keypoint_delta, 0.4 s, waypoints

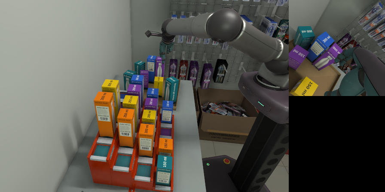R 111 479 1036, 2 100 -2, 1 2 100, 71, tips 15 4 125, 24 90 126, 6 90 125, -10 40 66, -21 39 60. Base. Camera 721, 1 59 81, 100 -1 0

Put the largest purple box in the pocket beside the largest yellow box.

R501529612480502505512499502t499500500i500500500m500501500r500500500l500500500 B500500500
